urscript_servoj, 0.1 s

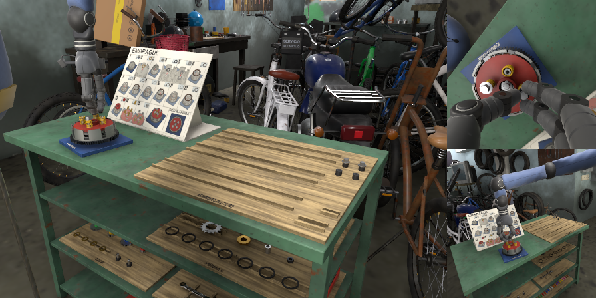R joints 81 4 -94 78 -84 -8 145, 771 160 113, 1 0 -100, 95 32 1, 0, tips 0 -12 175, 15 10 177, -15 8 177. Torso joints 785. Base. Camera -170 -511 403, 90 24 -37, 25 -97 0
servoj([1.4195, 0.0766, -1.6366, 1.3668, -1.4602, -0.1483, 2.5275])
rq_move(255)
set_thumb([0.000, -0.012, 0.175])
set_index([0.015, 0.010, 0.177])
set_middle([-0.015, 0.008, 0.177])
set_torso([0.785])
set_base([0.000, 0.000, 0.0000])

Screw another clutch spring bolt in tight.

servoj([1.4148, 0.0740, -1.6349, 1.3568, -1.4584, -0.1406, 2.9384])
set_thumb([0.000, -0.007, 0.173])
set_index([0.015, 0.006, 0.176])
set_middle([-0.015, 0.005, 0.176])
set_base([0.000, 0.000, 0.0002])
